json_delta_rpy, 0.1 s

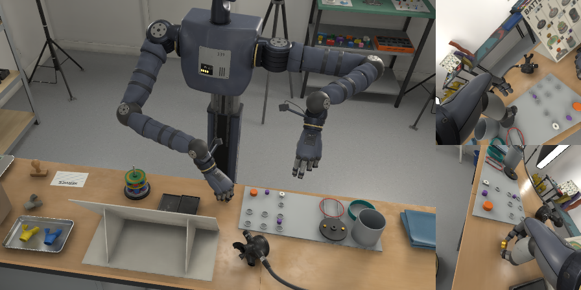R 449 136 23, -2 0 -100, 35 94 0, 10, tips 15 29 124, 16 64 126, 7 45 65, -10 42 58, -22 41 52. L 440 380 234, 0 0 -100, -100 0 0, 31, tips 15 -24 125, 24 -70 126, 6 -70 125, -10 -40 66, -21 -39 59. Base. Camera 1375 335 1112, -73 -18 -66, -26 96 3

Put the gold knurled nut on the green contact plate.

{"right": {"rotation": {"roll": 2.1, "pitch": 4.0, "yaw": 0.1}, "grip": 0.00}}
